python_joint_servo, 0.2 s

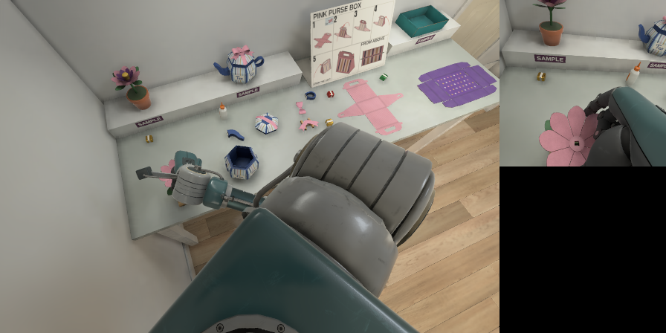R joints -11 12 -22 121 -23 -74 87, 442 -107 173, 34 30 -89, 63 -77 -2, 54, tips 16 -1 125, 15 94 125, 6 44 71, -10 41 63, -22 40 56. Torso joints 905. Base. Head -50 65. Camera 90 -49 804, 27 -32 -91, -76 -65 0
arm.servo_j([-0.186, 0.215, -0.393, 2.105, -0.409, -1.296, 1.512])
arm.gripper.move(0.054)
arm.move_thumb(0.016, -0.001, 0.125)
arm.move_index(0.015, 0.094, 0.125)
arm.move_middle(0.006, 0.044, 0.071)
arm.move_ring(-0.010, 0.041, 0.063)
arm.move_little(-0.022, 0.040, 0.056)
torso.move(0.905)
base.move(0.000, 0.000, 0.000)
head.move(-0.870, 1.134)

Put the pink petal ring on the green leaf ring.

arm.servo_j([-0.188, 0.212, -0.395, 2.085, -0.416, -1.285, 1.516])
arm.gripper.move(0.040)
arm.move_thumb(0.015, 0.001, 0.125)
arm.move_index(0.015, 0.090, 0.126)
arm.move_ring(-0.010, 0.040, 0.063)
arm.move_little(-0.021, 0.040, 0.056)
